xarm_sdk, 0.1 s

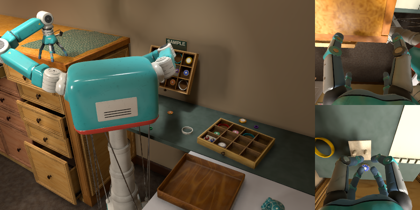R 501 -175 84, -1 0 -100, -3 100 0, 27, tips 0 -20 122, 20 0 122, 0 20 122, -20 0 122. L 386 290 462, 0 0 -100, 0 -100 0, 126, tips 0 73 123, 73 0 123, 0 -73 123, -73 0 123. Base. Camera -1274 100 1021, 84 -21 -50, -26 -97 -2
right.set_servo_cartesian([500.9, -175.3, 84.2, 179.9, -0.6, -178.2])
right.set_gripper_position(180)
right.move_thumb(0.0, -20.5, 122.5)
right.move_index(19.8, 0.0, 122.4)
right.move_middle(0.0, 19.6, 122.3)
right.move_ring(-19.6, 0.0, 122.5)
left.set_servo_cartesian([386.0, 290.1, 461.6, 179.9, 0.1, 0.0])
left.set_gripper_position(850)
left.move_thumb(0.0, 72.7, 123.1)
left.move_index(72.8, 0.0, 123.1)
left.move_middle(0.0, -72.8, 123.1)
left.move_ring(-72.8, 0.0, 123.1)
base.move(0.0, 0.0, 0.0)

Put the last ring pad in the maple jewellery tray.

right.set_servo_cartesian([509.2, -172.6, 70.6, 180.0, -0.6, -179.7])
right.set_gripper_position(204)
right.move_thumb(0.0, -21.8, 122.9)
right.move_index(22.0, 0.0, 123.1)
right.move_middle(0.0, 21.9, 123.0)
right.move_ring(-22.4, 0.0, 123.3)
left.set_servo_cartesian([385.7, 289.8, 461.3, 179.9, 0.0, 0.0])
